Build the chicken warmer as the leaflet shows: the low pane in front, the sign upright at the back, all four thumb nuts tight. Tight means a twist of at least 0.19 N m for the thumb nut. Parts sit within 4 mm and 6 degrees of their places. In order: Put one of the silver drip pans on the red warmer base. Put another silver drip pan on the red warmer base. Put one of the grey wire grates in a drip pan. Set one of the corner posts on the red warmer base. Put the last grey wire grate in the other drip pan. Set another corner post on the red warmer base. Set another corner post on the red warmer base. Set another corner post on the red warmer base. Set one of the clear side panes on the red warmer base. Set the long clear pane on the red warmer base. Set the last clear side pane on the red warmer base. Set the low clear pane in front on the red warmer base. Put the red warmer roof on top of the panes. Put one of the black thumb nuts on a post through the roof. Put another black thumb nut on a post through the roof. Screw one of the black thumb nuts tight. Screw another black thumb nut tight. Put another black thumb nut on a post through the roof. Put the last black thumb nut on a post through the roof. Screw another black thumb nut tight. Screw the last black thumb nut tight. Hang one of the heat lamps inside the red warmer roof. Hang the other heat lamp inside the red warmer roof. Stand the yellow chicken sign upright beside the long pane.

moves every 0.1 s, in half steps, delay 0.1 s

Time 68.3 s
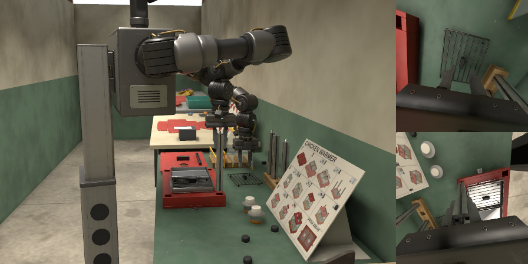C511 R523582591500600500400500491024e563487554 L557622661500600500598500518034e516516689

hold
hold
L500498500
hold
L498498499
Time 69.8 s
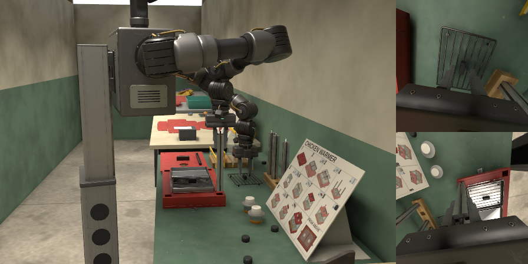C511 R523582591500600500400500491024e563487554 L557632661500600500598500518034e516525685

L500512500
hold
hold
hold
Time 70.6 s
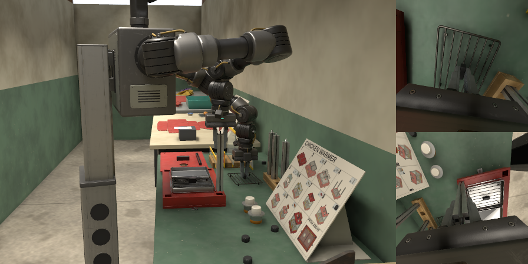C511 R523582591500600500400500491024e563487554 L557632661500600500599500516011e517523685

L471420494500542500500
R498498499 L453412491500554500500
L435418486499558502500
L422430480499560502500
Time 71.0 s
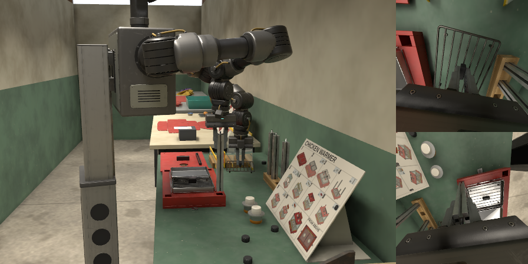C511 R523582591500600500400500491024e563487553 L548615659501600500598499480011e514508694

L415444479499560502500e484444531
L406454477500560503500
L401464477502560501500
L398472477500560500500
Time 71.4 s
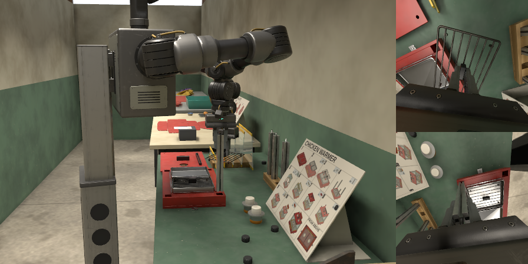C511 R523582591500600500400500491024e563487553 L528604654501600500580499439011e511499700

L395482478499560502500
L396494476500560503500e497516503
L398510477502560501500e499544502
L408528478500558500500e499562492
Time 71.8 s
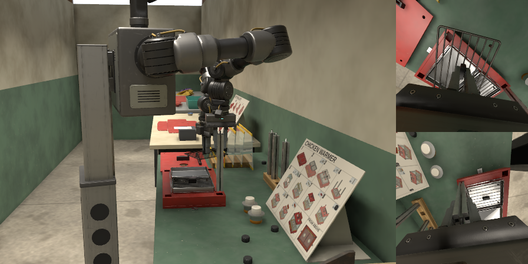C511 R523582591500600500400500491024e563487554 L506603649500600500545500411011e510502701

L421546482499554502500e500568484
L444548486499544502500e494568489
L467542492500532500500e483566501
L486528498500520500500e481546507
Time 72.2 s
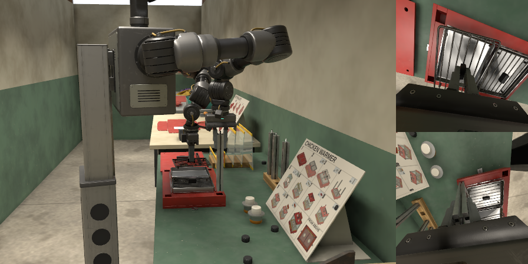C511 R523582591500600500400500491024e563487553 L494613646500600500513500401011e508517700

L494514500e487524502
L500504500
hold
hold
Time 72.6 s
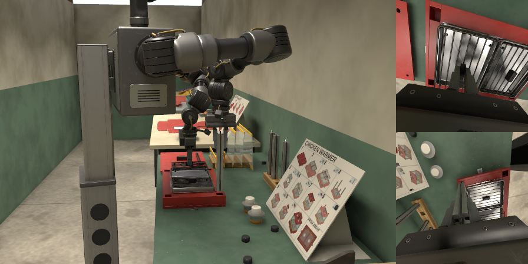C511 R523582591500600500400500491024e563487553 L493615646500600500510500400011e507520701

hold
L500514500
L501526498
L501528498
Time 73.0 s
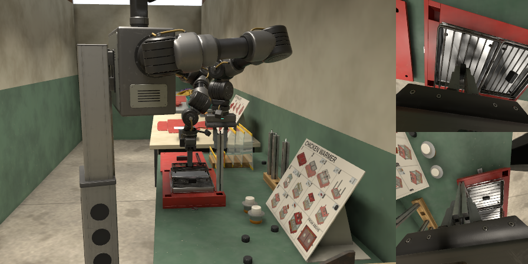C511 R523582591500600500400500491024e563487553 L493618646500600500510500400011e506522701

L501524498501500498500
L498520499
L498518499
L500510500
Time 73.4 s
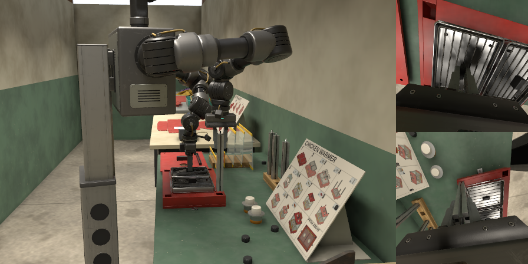C511 R523582591500600500400500491024e563487553 L493623646500600500510500400011e504526700

hold
hold
L500500500
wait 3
L500500500500500500517
hold
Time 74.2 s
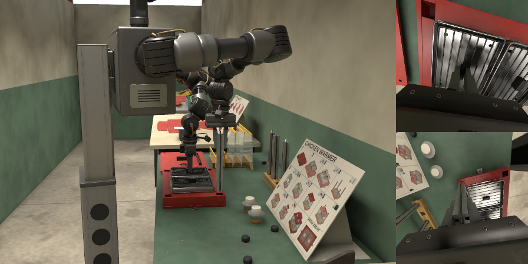C511 R523582591500600500400500491024e563487553 L493623646500600500510500400011e504526700

hold
hold
L500498500
L500482500
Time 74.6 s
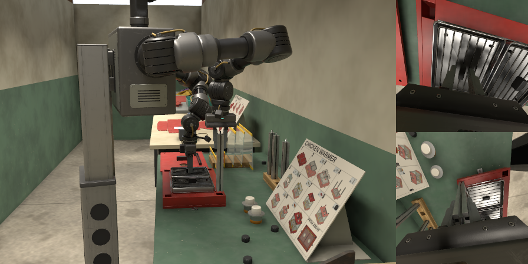C511 R523582591500600500400500491024e563487553 L493623646500600500510500400028e504526701

L500458500
L511434502500488500500
L526420504500472500517
L544416507500464500500
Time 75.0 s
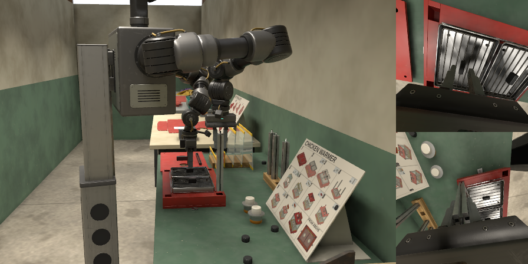C511 R523582591500600500400500491024e563487553 L495612646500600500516500401028e508516701

L557420507500464500500
L569426509499462502500e506412505
L575430512500462503500
L575434512502462501500
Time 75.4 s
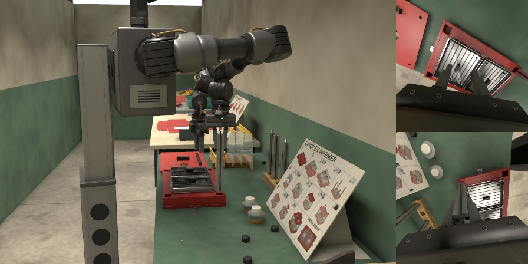C511 R523583590500600500400500491024e563488553 L508596648500600500543500410045e509497703

L579434510500462500500
L577438512500462500500
L579438513500462500500
L582440513500462500500e504450490
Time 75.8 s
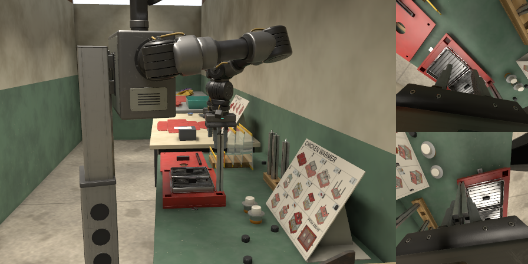C511 R523582591500600500400500491024e563487553 L525582651500600500566500425045e508485702

L582442513500464500500e507454485
L585446512501464498500e512444471
L585450512501462498500e512450468
L589454514500462500500e516468466
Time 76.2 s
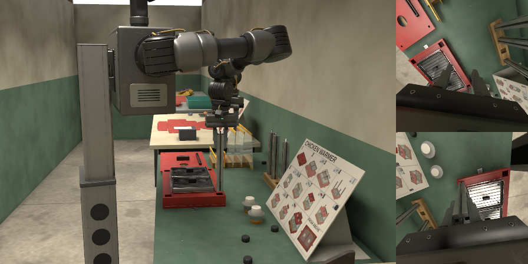C511 R523582591500600500400500491024e563487554 L543570654500600500584500446045e510474697

L592462513500462500500e523484462
L595476516501462498500e529496454
L598490516501464498500e535508448
L598508516501464498500e541526440
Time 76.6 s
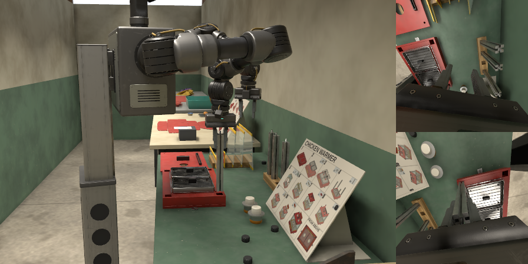C511 R523582591500600500400500491024e563487554 L563563657500600500596500473045e516473687

L595526516501462498500e546536429
L580538514501466498500
L566542512501470498500
L547538509501476498500
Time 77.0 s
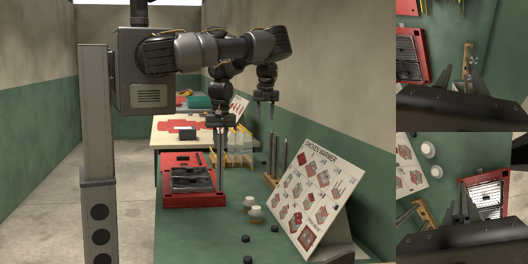C511 R523582590500600500400500491024e563487553 L582568660499600500600501499045e525482672

L530530505501484498500
L514520502501492498500
L504510501
hold
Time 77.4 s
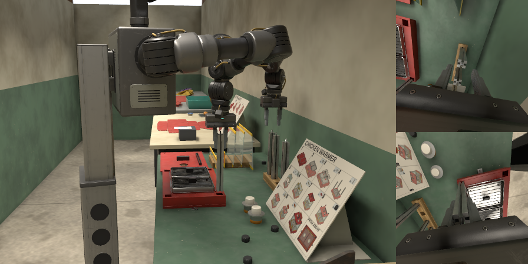C511 R523582590500600500400500491024e563487553 L587573661500600500600500509045e528487666

hold
R498506499
R498514499 L500500500
R498516499
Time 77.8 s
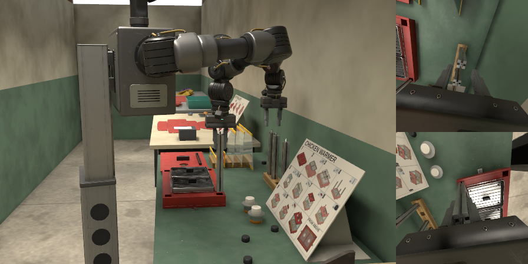C511 R523584590500600500400500491024e563488554 L587574661500600500600500509045e528487666

R500514500
R500512500
R500510500
R500506497499500502500
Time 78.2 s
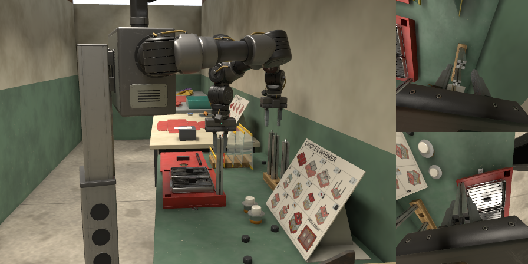C511 R523587591500600500400500491024e563491554 L587574661500600500600500509045e527488666

hold
hold
hold
R498516499 L497520500
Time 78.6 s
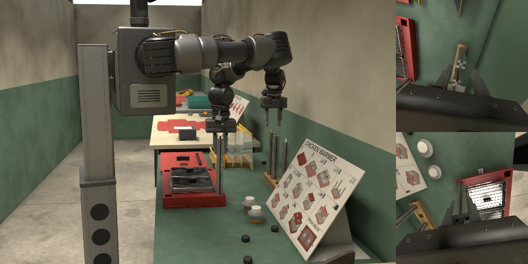C511 R523587590500600501400500491024e563492553 L587574661500600500600500509045e527488666

R498532499 L496542502
R498534499 L496554502
R500528500 L499554502500498500500
R498518499 L500554500
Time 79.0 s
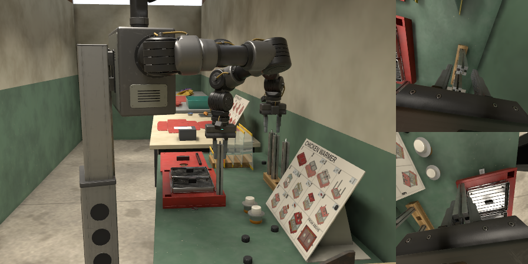C511 R523594591500600500400500491024e563498554 L587584661500600500600500509045e528495666

R498508499500500500516 L500552497
L498546499
L500536500500500500460
L502522501500500500460
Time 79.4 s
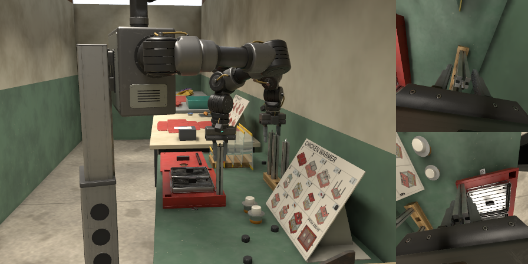C511 R523595590500600500400500491039e563499554 L587594661500600500600500510045e528502664

R500496500 L501508498498500499460
R500476500 L500502500500500500462
R500452500
R500430500
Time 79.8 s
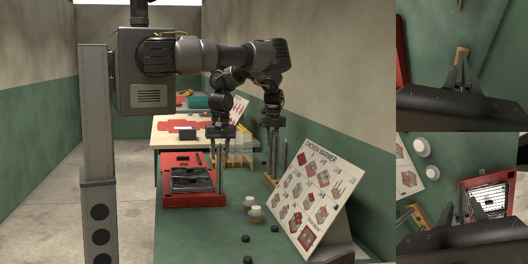C511 R523590590500600500400500491040e563494554 L587595661500600500600500510024e529503663

R500418500500500500505e497424492 L497496500
R506418502e495422488 L499478502
R515428505 L500454500
R538442512 L497434500
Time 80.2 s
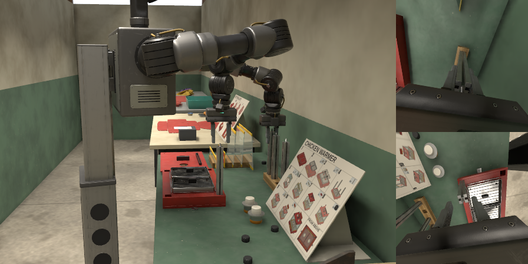C511 R525573591500600500400500491045e563479551 L587591661500600500600500510024e528500665

R564460518 L487428499
R584486525 L469424502
R597510529 L445428505
R594530529e507520492 L423438510e453440597
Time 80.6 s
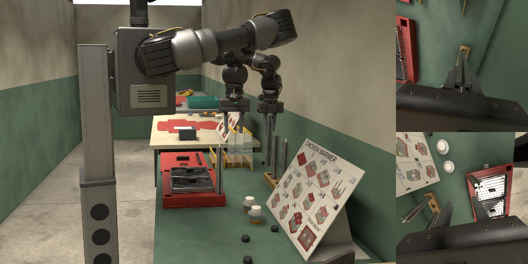C511 R542569596499600500400499491045e564477545 L580575661500600501600500510024e524487677

R586538527e506524502 L409450511e444438589
R565536519e503526505 L397468512e444450583
R543528511e502520507 L393488510e443472578
R523516504 L392504512499500502500e444490573
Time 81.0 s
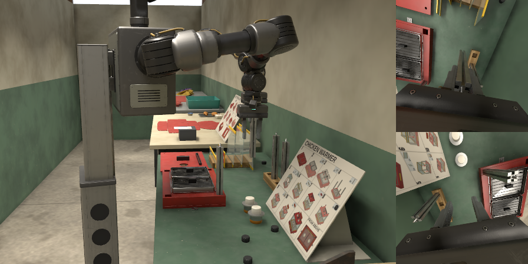C511 R556576600499600500400499491045e565481545 L560568664501600500600499510024e512477695

R506506502 L393516513e445506569
L393526513e448514563
L393532513e451514553
L399532513
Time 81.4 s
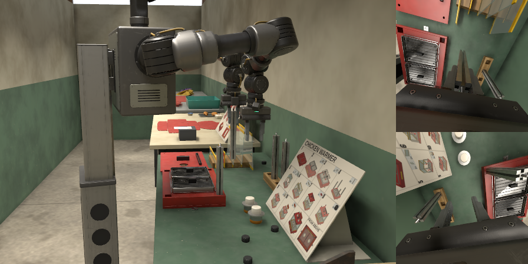C511 R557577601500600500400500491045e565482546 L538573667501600500600499510024e501479709

L402534513
L420530510
L437524509
L455520506
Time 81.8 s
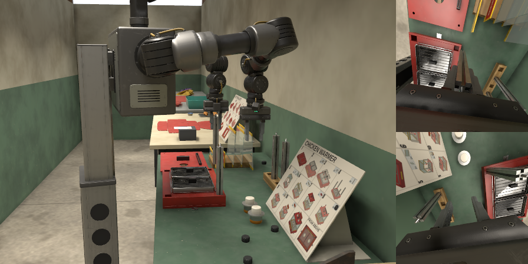C511 R557577600500600500400500491045e565482546 L520580670500600500600500510024e493484717

L469516505
L483510501
hold
L498500499
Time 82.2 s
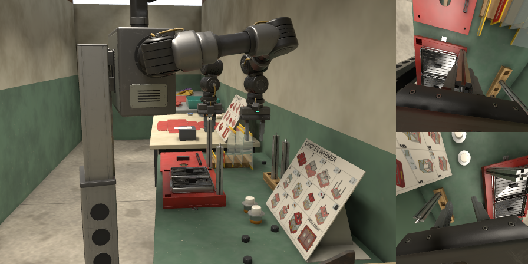C511 R557577600500600500400500491045e565482546 L516582670500600500600500510024e491486718

L500500500500502500500
hold
L500498500
hold
L498506499
L498514499
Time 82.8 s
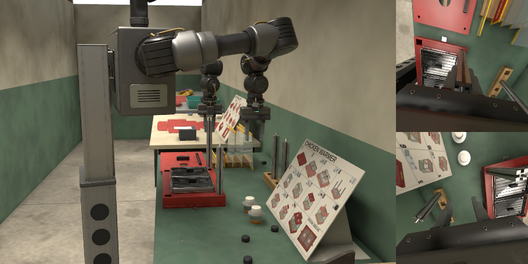C511 R557577600500600500400500491045e565482546 L516582670500600500600500509024e491487718

L500516500
L500514500
L500512500
L500510500
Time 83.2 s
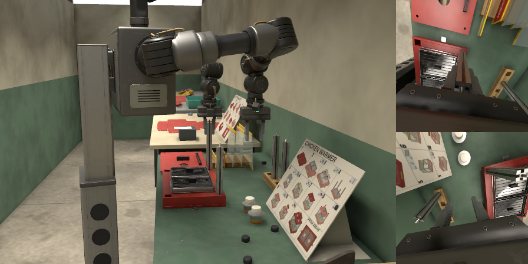C511 R557577600500600500400500491045e565482546 L516586670500600500600500509024e491489718

hold
L498502499
hold
hold
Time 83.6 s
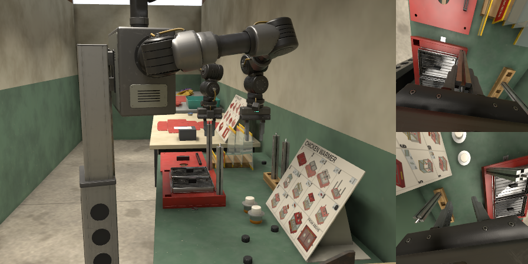C511 R557577600500600500400500491045e565482546 L516587670500600500600500509024e492490718

L499514502
L499530502
L499534502
L500528500e511516494
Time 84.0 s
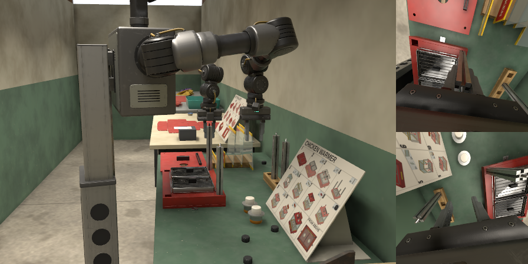C511 R557577600500600500400500491045e565482546 L516591670500600499600500509024e492494718

L498516499
L498508499502500501516
hold
R500498500
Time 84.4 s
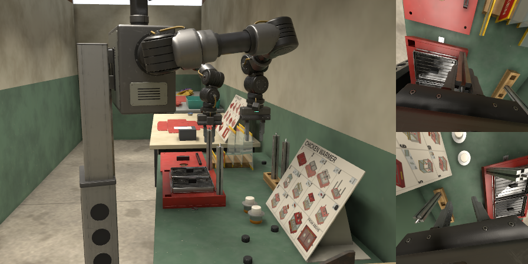C511 R557577600500600500400500491045e565482546 L516595670500600500600500509024e493495718

hold
L500496500
L500476500
L500450500
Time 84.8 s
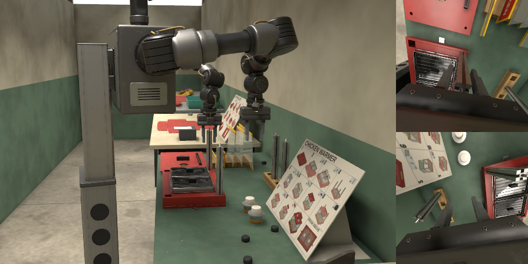C511 R557577601500600500400500491045e565481546 L515594670499600500600501509040e493494718

L500428500
L501418498
L505418497500500500500e489434498
L517424493
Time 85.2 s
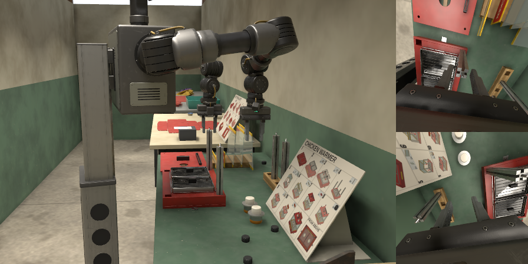C511 R557577600500600500400500491045e565482546 L516579670500600500600500509040e490482718

L542430486
L568436477500500500505
L586450468
L594462465e554460438
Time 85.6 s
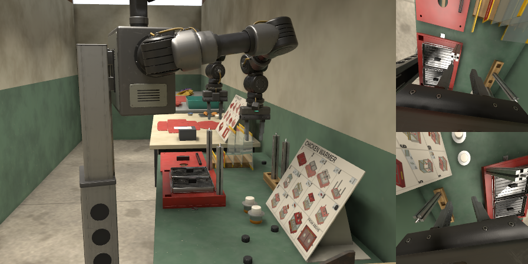C511 R557577600500600500400500491045e565482546 L526564667500600500600500509040e496472711

L600474465e557458428
L601484466e557476428
L602492464
L601498463
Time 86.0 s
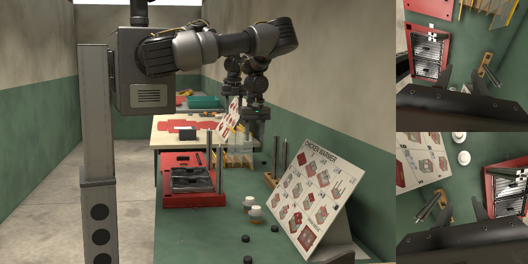C511 R557577600500600500400500491045e565482546 L548559659500600500600500509045e508467696

L602502464
L602506464
L601520466
L597532468
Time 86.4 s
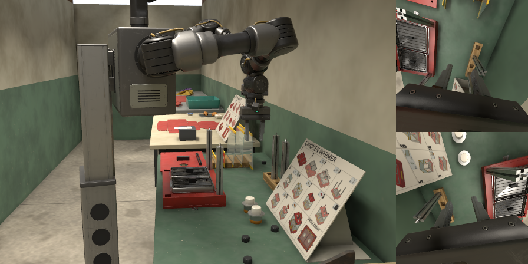C511 R557577600500600500400500491045e565482546 L570560651499600500600501509045e520471677

L584546470
L569552475
L546550487
L524540494
